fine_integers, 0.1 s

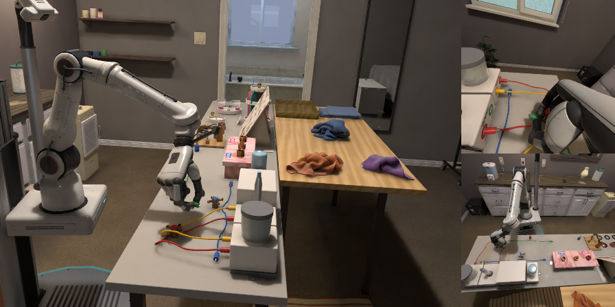R 550 -278 87, 34 -9 -93, -58 -81 -13, 0, tips 26 51 154, 26 79 157, 9 64 89, -14 61 80, -31 59 72. Base. Camera 547 -1403 672, 9 94 -34, 100 -8 4
55032,-27788,8651,-29098,9725,-5655,0,2605,5064,15419,2589,7876,15653,933,6395,8876,-1420,6106,7952,-3123,5941,7237,0,0,0

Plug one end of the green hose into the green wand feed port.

56205,-29997,8096,-29276,7337,-5748,0,2855,6753,14580,2889,6476,14853,935,6353,8884,-1439,6146,7922,-3032,5866,7223,9,-7,1
